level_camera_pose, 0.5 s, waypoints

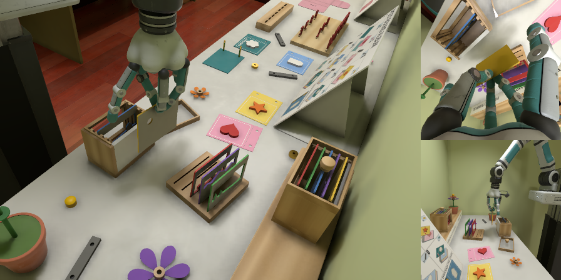R -60 399 493, 1 100 -7, 80 -5 -59, 2, tips 0 -7 146, 93 -30 143, 6 8 148, -6 8 147, -89 -29 145. Camera 593, 7 70 71, 99 -10 0
R485600373501600493580495441002t500500500i500500500m500500500r500500500l500500500

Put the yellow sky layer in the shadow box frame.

R470593379501599489583493445000t500507496i496501502m493492494r506492494
